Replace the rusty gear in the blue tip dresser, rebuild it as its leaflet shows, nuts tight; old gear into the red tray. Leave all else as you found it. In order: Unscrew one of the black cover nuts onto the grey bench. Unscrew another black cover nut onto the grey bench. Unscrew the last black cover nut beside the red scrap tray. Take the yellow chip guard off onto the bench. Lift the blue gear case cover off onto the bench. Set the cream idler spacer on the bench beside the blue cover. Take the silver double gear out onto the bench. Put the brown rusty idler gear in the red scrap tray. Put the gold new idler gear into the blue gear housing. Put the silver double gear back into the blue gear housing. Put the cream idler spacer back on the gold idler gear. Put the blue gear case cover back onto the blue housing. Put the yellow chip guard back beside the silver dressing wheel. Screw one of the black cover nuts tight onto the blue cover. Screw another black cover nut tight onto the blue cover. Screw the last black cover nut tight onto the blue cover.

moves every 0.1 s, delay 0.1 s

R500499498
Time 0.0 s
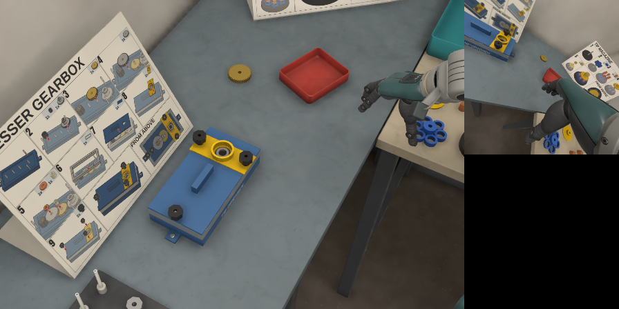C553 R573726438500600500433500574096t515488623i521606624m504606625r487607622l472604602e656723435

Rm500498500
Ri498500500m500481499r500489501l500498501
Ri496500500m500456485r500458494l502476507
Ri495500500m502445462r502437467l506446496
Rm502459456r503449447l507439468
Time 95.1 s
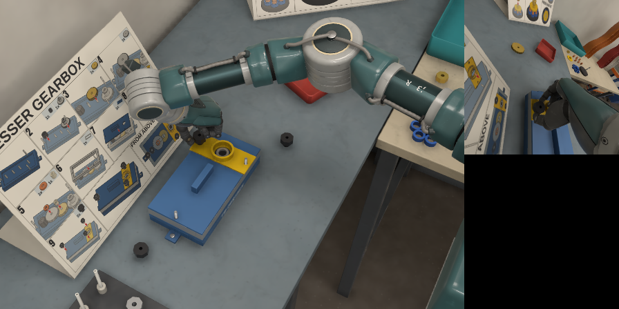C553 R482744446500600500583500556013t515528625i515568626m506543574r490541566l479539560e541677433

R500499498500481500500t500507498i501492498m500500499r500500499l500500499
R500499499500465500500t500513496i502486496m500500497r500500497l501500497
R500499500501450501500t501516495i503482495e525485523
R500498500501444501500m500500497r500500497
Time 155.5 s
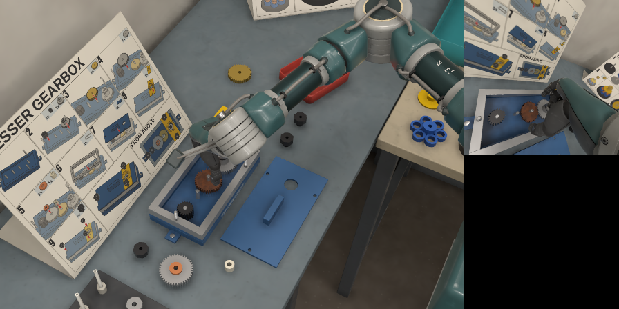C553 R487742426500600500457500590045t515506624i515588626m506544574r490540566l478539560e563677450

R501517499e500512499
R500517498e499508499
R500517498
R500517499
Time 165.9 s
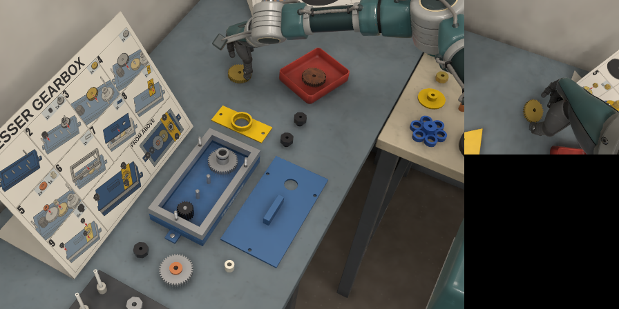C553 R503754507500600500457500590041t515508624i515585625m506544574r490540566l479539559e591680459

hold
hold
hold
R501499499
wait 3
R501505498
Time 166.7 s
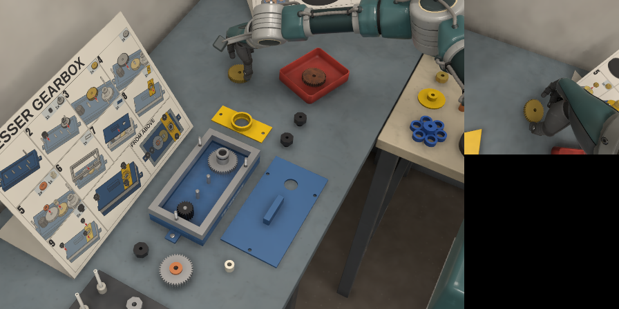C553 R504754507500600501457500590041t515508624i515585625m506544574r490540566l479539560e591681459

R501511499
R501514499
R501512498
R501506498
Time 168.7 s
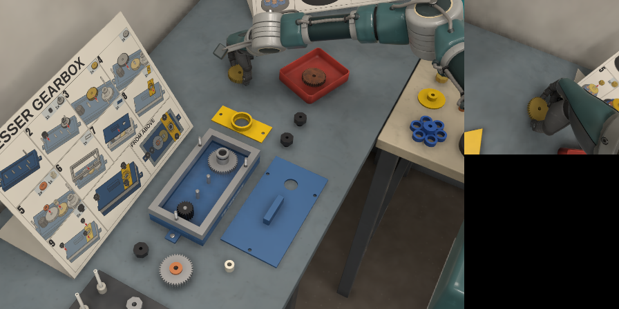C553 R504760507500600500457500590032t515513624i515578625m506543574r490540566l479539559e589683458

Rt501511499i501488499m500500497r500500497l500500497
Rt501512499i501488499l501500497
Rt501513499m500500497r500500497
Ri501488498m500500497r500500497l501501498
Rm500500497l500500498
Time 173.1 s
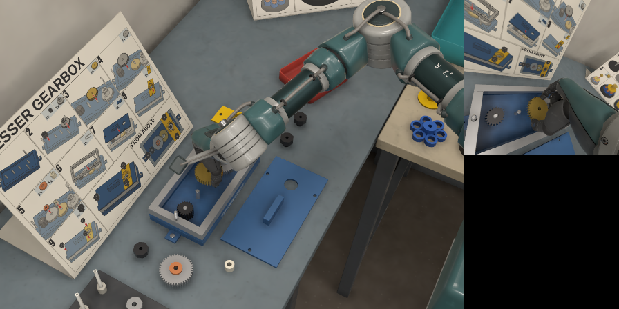C553 R487748426500600500457500590030t515515624i515576625m506545563r490542556l478542551e564680450

R500500499501498500500
R500500498501498500500
R500500498500498500500
R500500499500498500500
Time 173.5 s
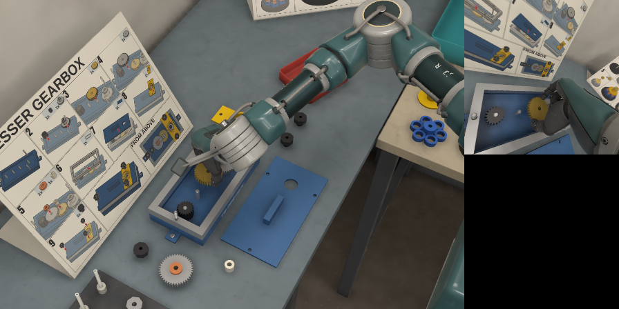C553 R487748426500600501454499589030t515515624i515576625m506545563r490542556l478542551e565680450

R500500499500498500500
R500500499501498500500
R500501499
R500502498500499500500
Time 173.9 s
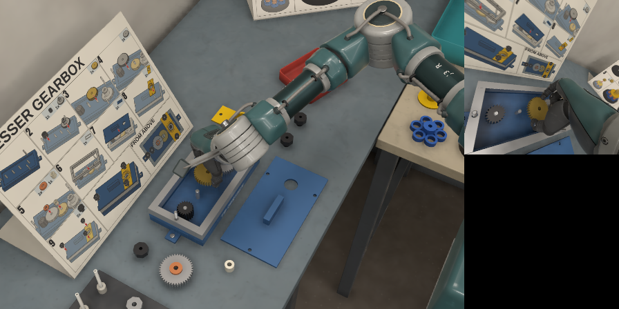C553 R487749426500600501452499588030t515515624i515576625m506545563r490542556l478542551e565680451

R500503498500499500500
R501503499
R501504499
R500505499
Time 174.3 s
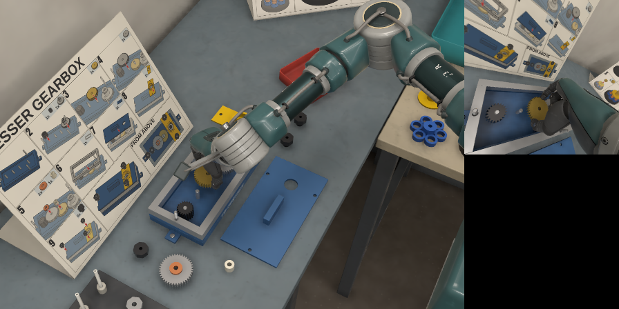C553 R487750426500600501451499587030t515515624i515576625m506545563r490542556l478542551e565681451

R500505499
R500505498
R501504498
R501504498
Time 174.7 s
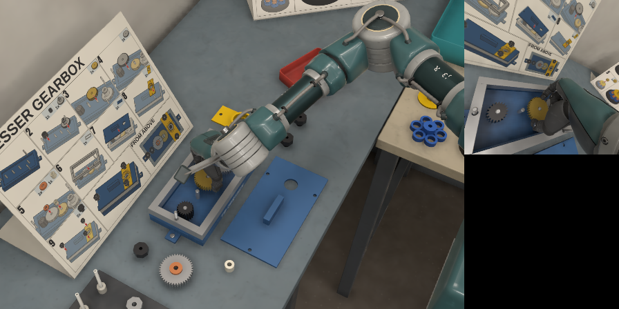C553 R487753426501600501451499587030t514515624i515576625m506545563r490542556l478542551e565683450

R500504499
R500505499
R500505499
hold
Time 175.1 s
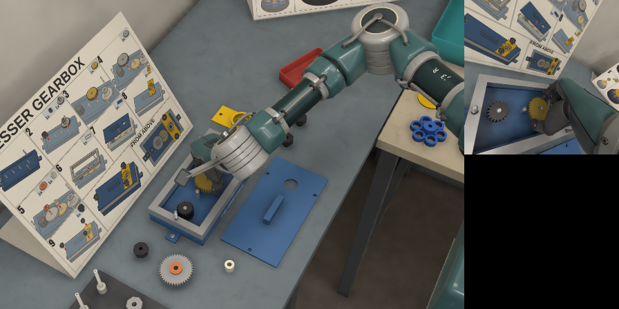C553 R487755426500600501451499587030t514515624i515576625m506545563r490542556l478542551e565684450

R501501498
Rt502512499r500501500
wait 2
Rt501506499i500494499
R500500499t499500500i500499500r500499500
Rt500499500i500501500
R501498499t500498500i500502500
R501487498t500498500i500502500
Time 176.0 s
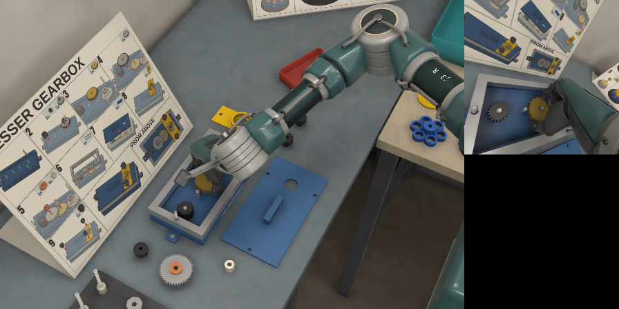C553 R487756426501600501451499587032t514513624i515577625m506545563r490542556l478542551e565684450

R501474498t500497500i500503500e501485502
R501466498t500493500i500509500m500499504r500500503l500498503
R500466497t501494500m500498507r500499503
R497473487m500498507r500499507l501498506
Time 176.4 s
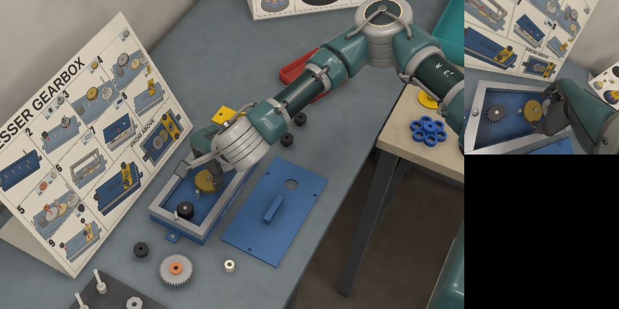C553 R487747426500600501451499587038t514510624i515582625m506544563r490542557l478542551e565679451

R493481474500501500500m500500506l500500504
R489490461500502500500m500501505l500500502e473496485
R487496454500502500500r500500502l500500502e466499478
R486499448500502500500r500500502e462503473
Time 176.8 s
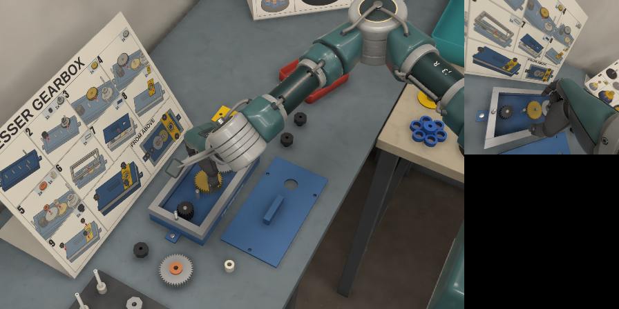C553 R484738417500600501452499588044t515506624i515588625m506543572r490541563l478540557e559676447

R486500445500502500500e461504468
R486500444500502500500r500500502l501500501
R486499445499502500500
R488510451499502500500l500500501
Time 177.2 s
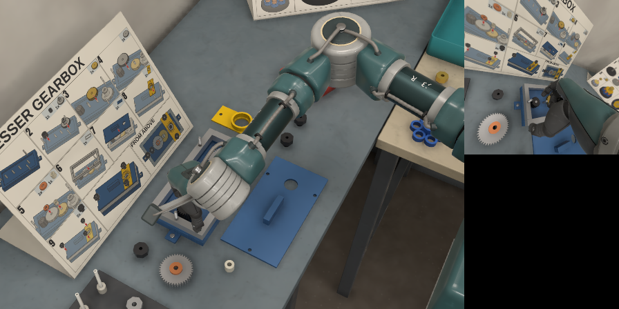C553 R477738394500600501455499589045t515506624i515588625m506544574r490541565l478540558e542677434

R490518461500502500500l500499501
R494529476500501500500e487515479
R497533489
R500525497
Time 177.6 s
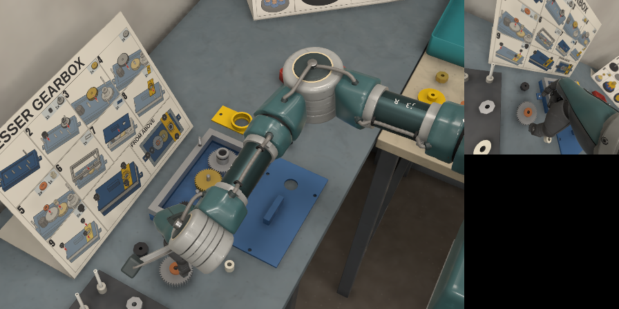C553 R473745378500600500457500590045t515506624i515588625m506544574r490541566l479539560e532683421

R501513499
R501504499
R501501499
hold
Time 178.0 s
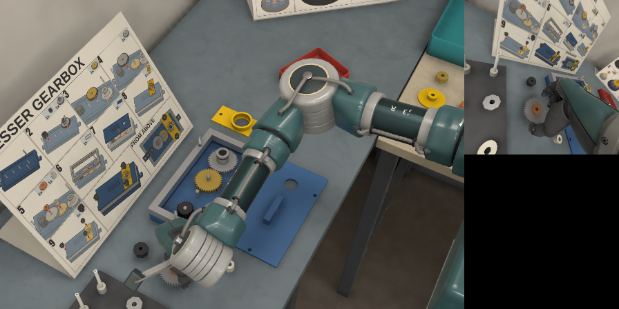C553 R473753377500600500457500590045t515506624i515588625m506544574r490540566l479539560e532687420

hold
hold
R500503499
R500506500
R501512499
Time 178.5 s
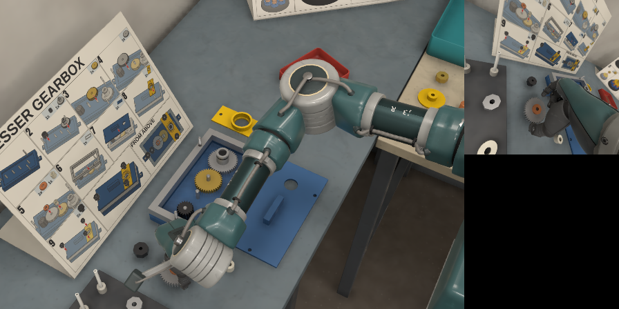C553 R473754377500600500457500590045t515506624i515588625m506544574r490540566l479539560e532688420

R501514499
R501510499
R500503499
hold
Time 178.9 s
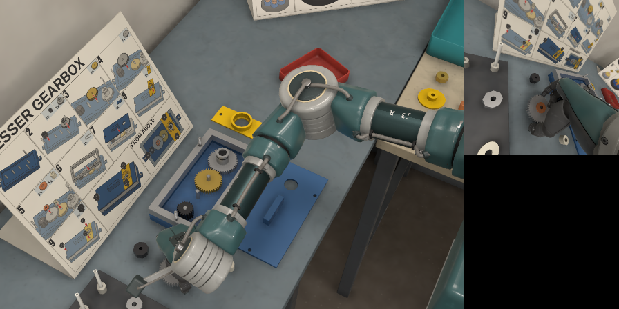C553 R473758377500600500457500590045t515506624i515588625m506544574r490540566l479539560e532690419

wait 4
Rt500506500i500495500
hold
Ri500495500
Rt500505500i500495500
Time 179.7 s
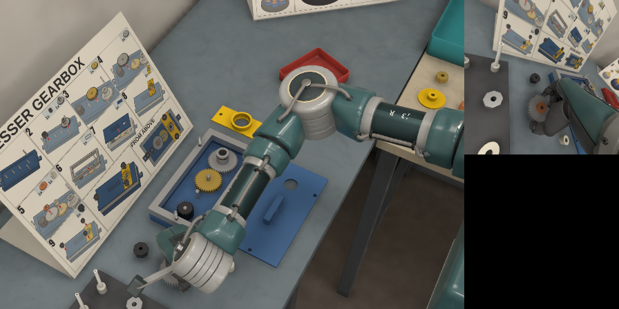C553 R473758377500600500457500590037t515511624i515583625m506544574r490540566l479539560e532691419

Ri500495500
Rt500500501i500499500
Rt501507500i501492500m500500499r500500498l500501499
Rt501515499i501485499m500500497r500500497l501500497
Rt501519497i502481497l501500497
Rm500500497r500500497l501500497
Rt501520497i502480497m500500497r499500497l501500497
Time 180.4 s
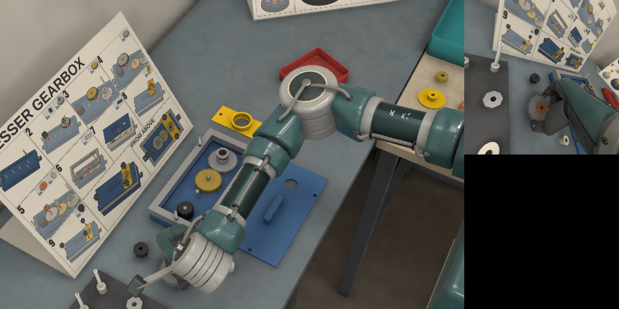C553 R473758377500600500457500590034t515513624i515580626m506544571r491540564l479539557e532691419

Rm500500497
Rm500500497r500500497l500500498
Rm500500497l500500498
hold
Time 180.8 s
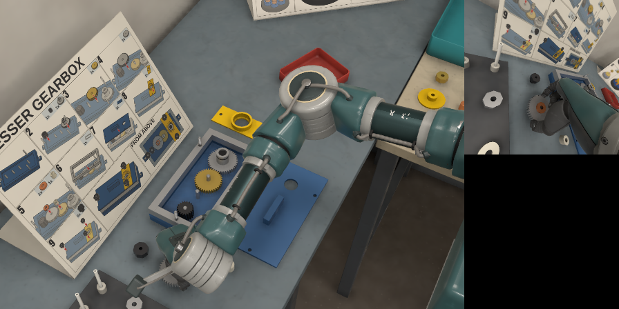C553 R473758377500600500457500590034t515513624i516580626m506544567r490540560l479539554e532691419

R501497499m500500497r500501497l500501498
R501492499
R500482499
R500471499m500501498r499501499l500501499e498483502
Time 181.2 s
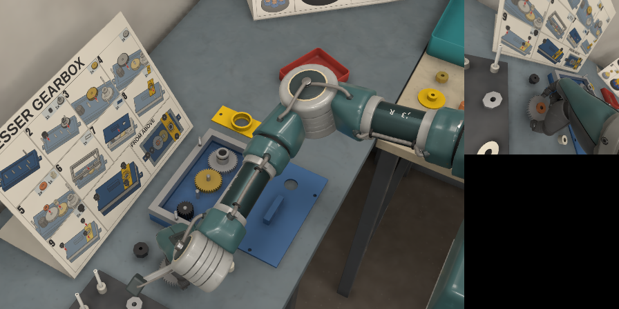C553 R473756377500600500457500590034t515513624i516580626m506544564r490541557l479540552e532690419

R501461502e500477506
R503457507e504476511
R505464518r500502499l500501500e510479518
R507478532
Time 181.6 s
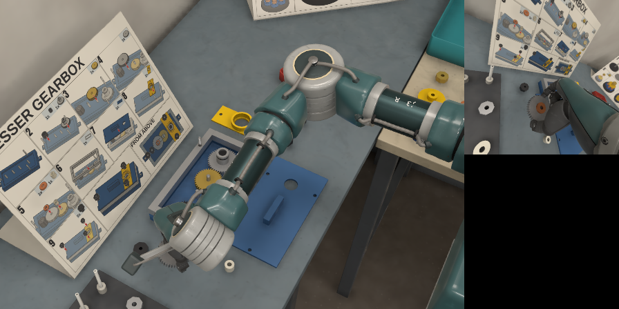C553 R473740380500600500457500590034t515513624i516579626m506545562r490542557l478541551e533682422

R510489544
R511495550
R512498550e532496532
R511500547e531495528
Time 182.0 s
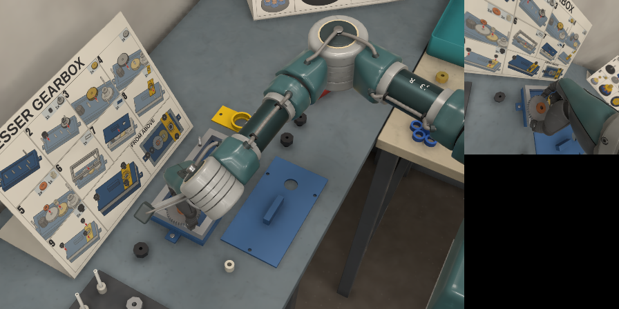C553 R477736399500600500457500590034t515513624i516579626m506545562r490543556l478542551e543678435

R509504540e528497523
R507509533e523503517
R505515522e513507509
R503522509e505511503
